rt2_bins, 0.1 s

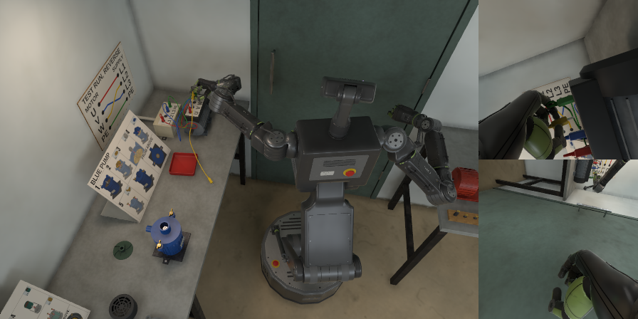R 361 -423 965, 82 -31 -48, 35 94 0, 8, tips 17 31 106, 18 64 108, 7 43 74, -10 41 66, -22 39 59. L 520 574 993, -56 78 -28, -77 -62 -18, 1, tips 17 -37 106, 19 -59 109, 6 -45 63, -11 -44 55, -22 -42 51. Base. Camera -823 371 2220, 61 -1 -80, -5 -100 -3

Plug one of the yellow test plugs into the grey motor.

0 128 128 128 128 128 128 234 128 128 128 128 128 128 128 128 128 128 128 128 128 128 128 128 128 128 124 133 126 255 128 128 128 128 128 128 128 128 128 128 128 128 128 128 128 128 128 128
